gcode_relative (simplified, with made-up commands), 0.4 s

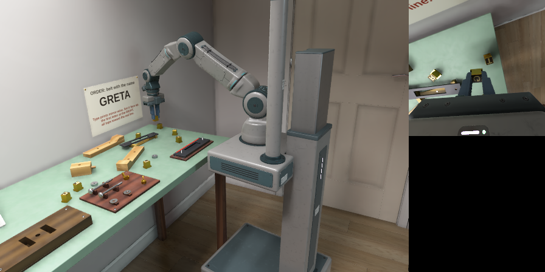R 684 7 83, 1 -1 -100, -10 -99 1, 19. Base. Camera -496 1050 545, 59 -73 -35, -79 -62 -4

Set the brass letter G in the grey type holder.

G91 G1 X-92.8 Y18.1 Z0.3 A0.2 B-0.1 C-21.5 S0.0
